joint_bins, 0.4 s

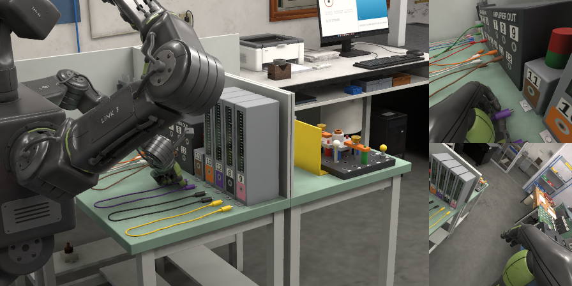R joints 142 50 -78 121 111 -105 75, 302 -167 440, 0 0 -100, 100 0 0, 96, tips 15 -12 123, 21 106 124, 4 106 125, -13 107 122, -28 104 102. L joints 87 41 -122 89 -139 76 -14, 585 348 -2, 50 -1 -87, -6 -100 -2, 7, tips 17 -32 106, 18 -63 108, 7 -43 74, -10 -40 66, -21 -39 59. Torso joints 384. Base. Camera -252 -1227 710, 49 81 -31, 85 -53 -3

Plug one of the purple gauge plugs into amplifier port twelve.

128 128 128 128 128 128 128 255 128 128 128 128 128 128 128 128 128 128 128 128 128 128 128 128 128 128 128 128 128 128 0 128 124 128 128 132 128 128 128 128 128 128 128 128 128 128 128 128 128 128
